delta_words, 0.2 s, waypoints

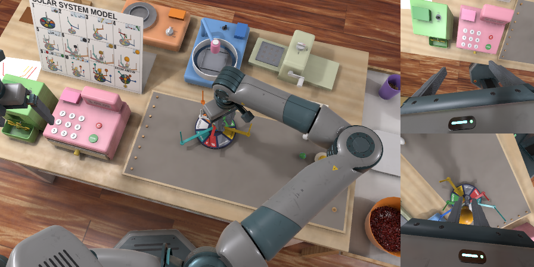R 68 1027 446, 0 100 0, -86 0 -51, 28. L -494 873 390, 0 100 0, 100 0 4, 128. Base. Camera 1177, -1 93 37, 100 1 0

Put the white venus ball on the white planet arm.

R right 1 up 13 B500500500
